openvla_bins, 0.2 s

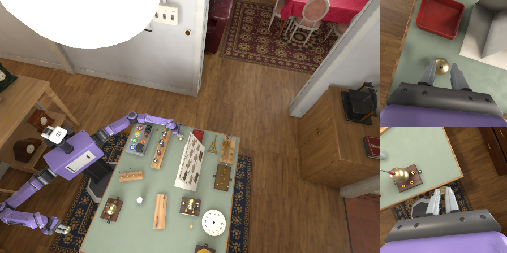R -840 690 1354, 38 62 68, -43 78 -46, 15. L -87 73 1932, 41 49 77, -10 86 -50, 38. Base. Camera 1795, 3 -50 -86

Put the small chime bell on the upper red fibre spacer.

128 128 128 128 128 128 1 128 131 132 128 128 128 103 128 128 128
